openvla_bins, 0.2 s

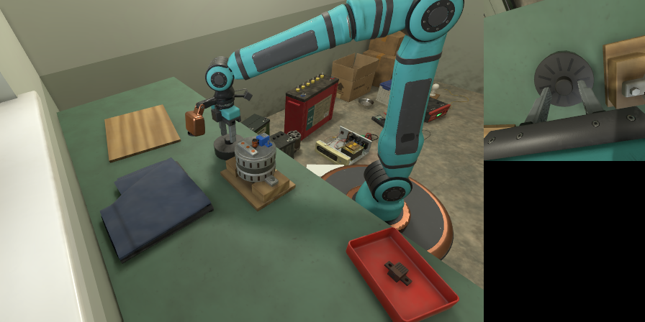R -48 -91 928, 7 76 64, 59 49 -64, 48. Base. Camera 1391, -7 -76 -64

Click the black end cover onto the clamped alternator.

129 134 133 128 128 128 111 128 128 128
